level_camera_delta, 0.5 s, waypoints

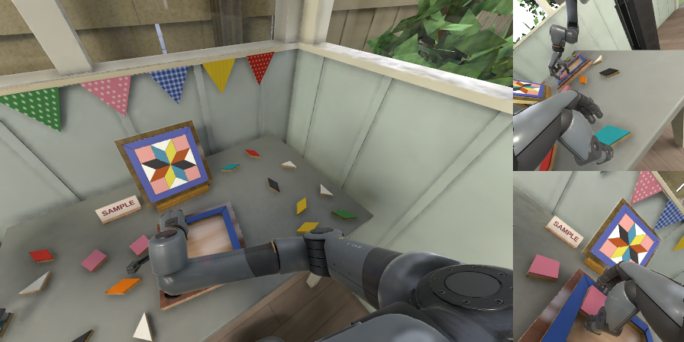R -256 577 314, -6 97 22, -38 -22 90, 47, tips 17 14 124, 26 78 125, 6 77 125, -13 41 61. L -643 579 66, 0 100 0, -95 0 -32, 52, tips 17 -13 124, 27 -81 125, 6 -81 125, -13 -40 66. Base. Camera 625, 0 69 72, 100 0 0

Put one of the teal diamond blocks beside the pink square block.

R498500501500500500497t500501500i500499500m500499500r500500499 L501518500500500500486t500490500i499509500m500509500r500500500 B500500500
